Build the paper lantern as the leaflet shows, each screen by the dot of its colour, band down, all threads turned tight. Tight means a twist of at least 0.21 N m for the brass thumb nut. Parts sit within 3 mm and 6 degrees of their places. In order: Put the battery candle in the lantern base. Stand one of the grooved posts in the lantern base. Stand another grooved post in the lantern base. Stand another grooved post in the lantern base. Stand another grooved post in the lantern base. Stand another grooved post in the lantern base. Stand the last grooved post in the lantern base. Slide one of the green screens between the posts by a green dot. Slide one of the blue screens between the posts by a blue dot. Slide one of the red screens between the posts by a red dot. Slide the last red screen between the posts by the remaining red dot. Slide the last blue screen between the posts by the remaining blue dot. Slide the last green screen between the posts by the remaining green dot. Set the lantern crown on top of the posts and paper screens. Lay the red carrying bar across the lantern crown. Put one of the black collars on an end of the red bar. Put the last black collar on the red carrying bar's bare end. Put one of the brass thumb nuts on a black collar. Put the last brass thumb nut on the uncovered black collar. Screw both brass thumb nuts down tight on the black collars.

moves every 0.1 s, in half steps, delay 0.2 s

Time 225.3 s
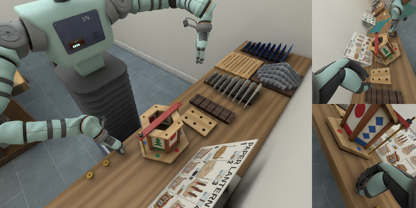C548 R444668333500600500590500456012t513525604i520549605m506550605e366586315 L541598407500600500510500600013t513473604i518448606m504448605e521558498

hold
R500474500e503480490
R500444500
R498418501
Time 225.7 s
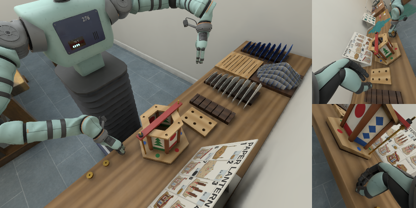C548 R444668333500600500590500456011t513526604i520549605m506551605e366584314 L541598407500600500510500600013t513473604i518448606m504448605e521558498

R498400501500502500500
R500392503500504500500e497434480
R506392505500506500500e506434482
R524398512500506500500e525444486
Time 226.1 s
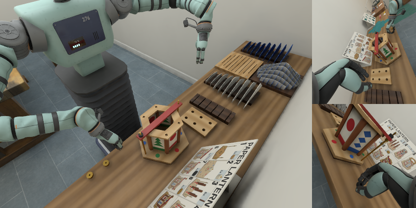C548 R444649333500600500589500455011t513526604i520549605m506551605e364572310 L541598407500600500510500600013t513473604i518448606m504448605e521558498

R544410521500506500500e548458490 L498498501
R565430531501506502500e573474496
R581448539501504502500e593488506
R590464541500504500500e605498517
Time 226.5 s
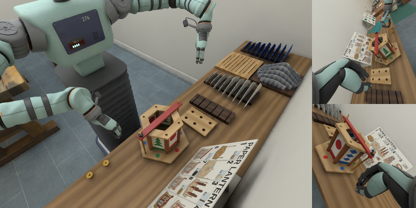C548 R451629337500600500587500451011t513526604i520549605m506551605e374563308 L541598407500600500510500600013t513473604i518448606m504448605e521558498

R593472544499506498500e606500526
R593476544e603500534
R593478544499504498500e596498539
R592478543502504499500
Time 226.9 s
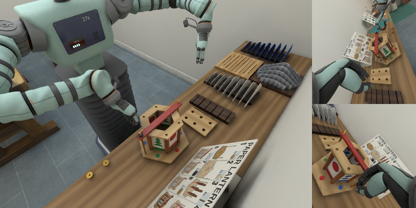C548 R472622346499600500585501448011t513526604i520549605m506551605e397562313 L542598407500600500510500600013t513473604i518448606m504448605e521558498

R592476543502504499500
R592476543500504497500
R592476543499506498500
R592476543
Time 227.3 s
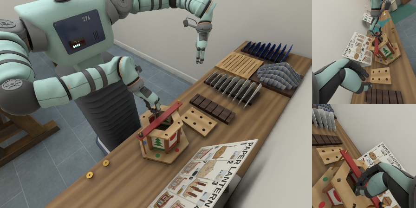C548 R493617355499600501584501445011t513526604i520549605m506551605e416561325 L542598407500600500510500600013t513473604i518448606m504448605e521558498

R588482541500504497500t502506499m500497499
R562502528
R534518514499502496500
R511516504
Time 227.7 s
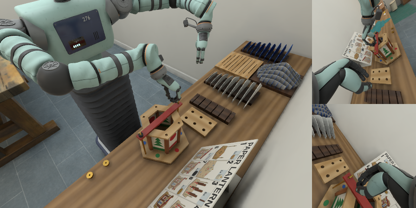C548 R512614365499600501582502442011t513527604i521549605m506551605e430561340 L542598407500600500510500600013t513473604i518448606m504448605e521558498

hold
R496498498
hold
hold
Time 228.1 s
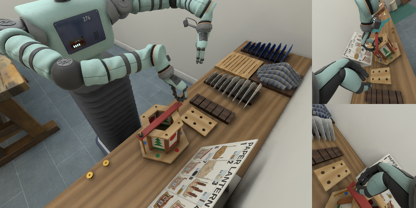C548 R515617366500600500581500442011t514526605i521549605m506550605e431562342 L541598407500600500510500600013t513473604i518448606m504448605e521558498

R497498500498500497500
R497498500
R497500500498500497500
R497502500
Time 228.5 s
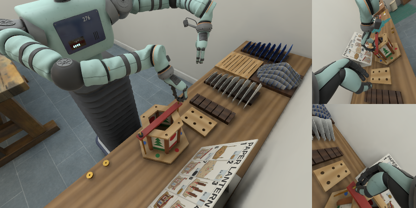C548 R516617366501600499581498442011t514526605i521549605m506550605e431563342 L542598407500600500510500600013t513473604i518448606m504448605e521558498

R496506501
R496510501
Rt500506498
R497500500
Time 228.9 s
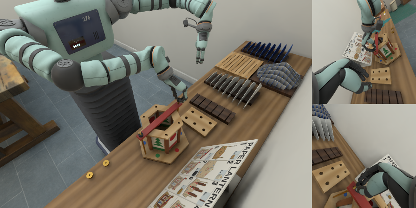C548 R516618366502600498581497442011t514526605i521549605m506550605e431564342 L541598407500600500510500600013t513473604i518448606m504448605e521558498

hold
hold
R496504498502500499500
R494512499
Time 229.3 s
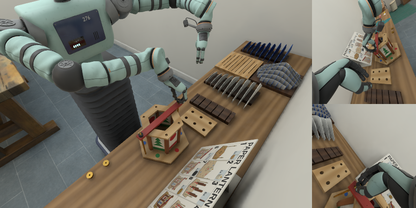C548 R516619366502600498581497442011t513526604i521549605m506550605e431564342 L542598407500600500510500600013t513473604i518448606m504448605e521558498

R494516499502500496500
R496514501t500504499m500498499
R496506501500500497500t500501500i500499500m500499500
Rt500499500i500501500m500501500
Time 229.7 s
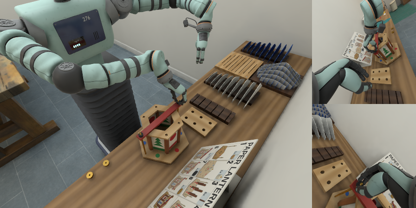C548 R515622365504600500581497442011t513527604i521549605m506550605e430566342 L542598407500600500510500600013t513473604i518448606m504448605e521558498

R497498500t500499500i500502500m500501500
Rt500498500i500502500m500502500
Rt500498500i500503500m500503500
Rt500494500i500507500m500508500
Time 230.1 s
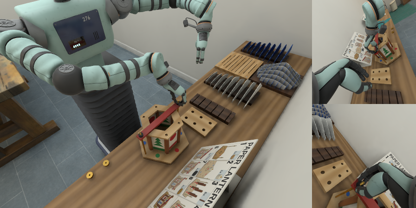C548 R515623365505600500581496442014t513525604i521551605m506551605e430567341 L541598407500600500510500600013t513473604i518448606m504448605e521558498

Rt500494500i500507500
hold
Rt500499500i499502500
hold
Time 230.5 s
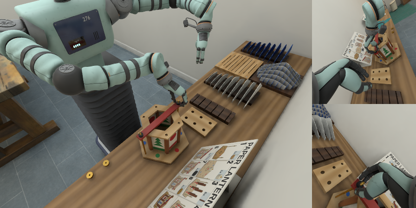C548 R515623365505600500581496442026t513520605i521558605m506558605e430567341 L542598407500600500510500600013t513473604i518448606m504448605e521558498

hold
R493476498
R482458494t500498500i500503500m500502500e492472481
R454470477t500494500i500507500m500506500
R426488461501498502500
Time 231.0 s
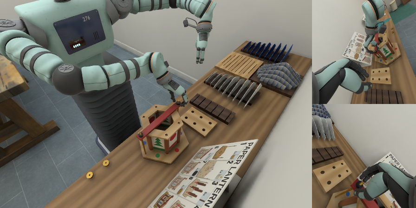C548 R515620365505600500581496442027t513519605i520559605m506559605e429564339 L542598407500600500510500600013t513473604i518448606m504448605e521558498

R412498452
R405500450500498503500
R405500450500498503500
R406500451500498503500e420490443
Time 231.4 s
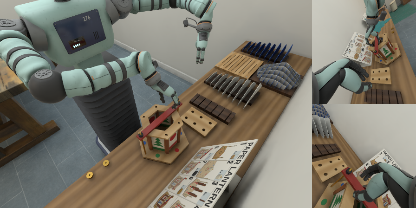C548 R499618357505600500582496443039t513514605i520565606m506565605e416563325 L541598407500600500510500600013t513473604i518448606m504448605e521558498

R408500453500496503500e417486448
R406502451e412488455
R407500448
R407500448501498502500
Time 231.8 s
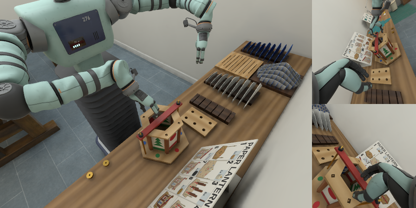C548 R480618346504600500583497445039t513513605i520566606m506565605e397561313 L542598407500600500510500600013t513473604i518448606m504448605e521558498

R405500450
R406500451500498503500
R406502451500498503500
R408504450500498503500
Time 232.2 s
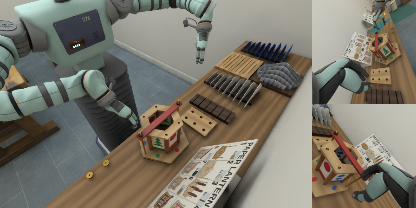C548 R462619337504600500584497446039t513513605i520566606m506565605e380559308 L541598407500600500510500600013t513473604i518448606m504448605e521558498

R410510453500496503500
R414524455e411476513
R429550464500498503500
R448572472500498503500
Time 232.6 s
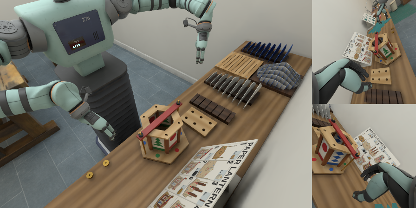C548 R440621325502600500585498448040t513513605i520566606m506565605e352553309 L541598407500600500510500600013t513473604i518448606m504448605e521558498

R471588485501498502500
R488596494501498502500
R497600500
R498596501498498501500
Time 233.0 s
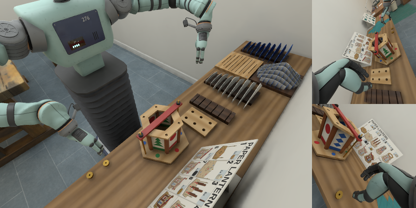C548 R431638320501600501586500449040t513513605i520566606m506565605e347562311 L541598407500600500510500600013t513473604i518448606m504448605e521558498

R497582502
R497562502500498500500e515542509
R498532501e511520504
R500508500e506506501
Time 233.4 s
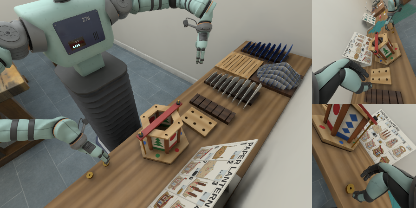C548 R430658320500600501587501450040t513513605i520566606m506565605e350575313 L541598407500600500510500600013t513473604i518448606m504448605e521558498

hold
R498496501
R498498501
R500512500499500498500
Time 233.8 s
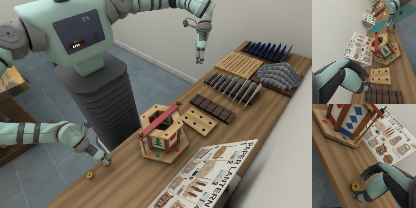C548 R430661320500600501587501451040t513513605i520566606m506565605e351575313 L541598407500600500510500600013t513473604i518448606m504448605e521558498

R500524500
R500528500
R500526500
R498514501
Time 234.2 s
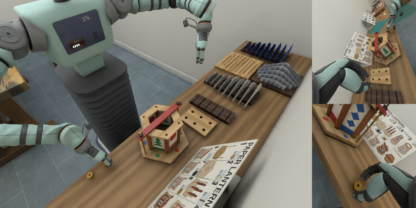C548 R431666319500600500587500451040t513513605i520566606m506565605e352579314 L541598407500600500510500600013t513473604i518448606m504448605e521558498

hold
hold
Rt500504500i500497500m500497500
Rt500506500i500495500m500495500
Rt500506500i500495500m500495500
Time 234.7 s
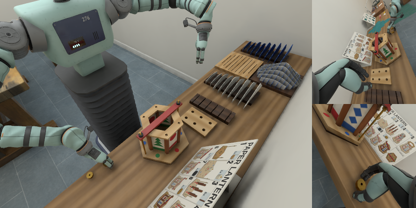C548 R431668319500600500587500451038t513514605i520565606m506565605e352581314 L541598407500600500510500600013t513473604i518448606m504448605e521558498

Rt500505500i500494500m500495500
Rt500504500i500494500m500495500
Rt500504500i500494500m500495500
Rt500504500i500494500m500495500
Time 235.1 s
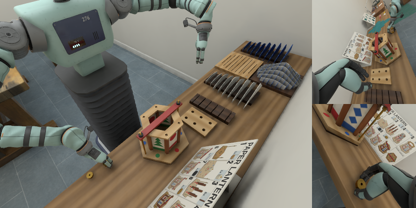C548 R431668319500600500587500451025t513520605i520558606m506558605e352581314 L541598407500600500510500600013t513473604i518448606m504448605e521558498

Rt500501500i500498500m500499500
Rt500506499i500498499m500498499
Rt501510497i499497498m499498498
hold
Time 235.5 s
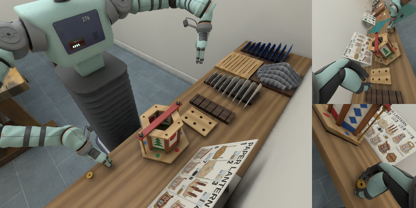C548 R431668319500600500587500451023t513521605i520556606m506556606e352581314 L541598407500600500510500600013t513473604i518448606m504448605e521558498

R498498501t501509498i499494499m500495499
hold
hold
hold
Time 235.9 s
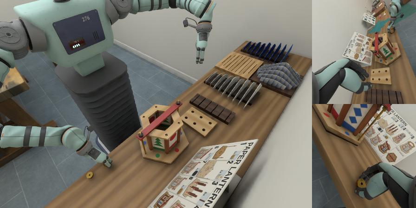C548 R431668319500600500587500451021t513522604i520556605m505556605e352581314 L541598407500600500510500600013t513473604i518448606m504448605e521558498

R497472500
R497446500
R498422501500498500500e494442482
R500404500500496500500
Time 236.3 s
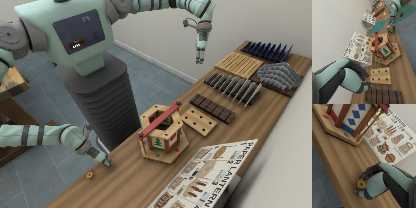C548 R431662319500600500587500451021t513522605i520555606m506555605e351577313 L541598407500600500510500600013t513473604i518448606m504448605e521558498

R501396502500494500500
R504394505500494500500
R519400511501494502500
R536408520501494502500
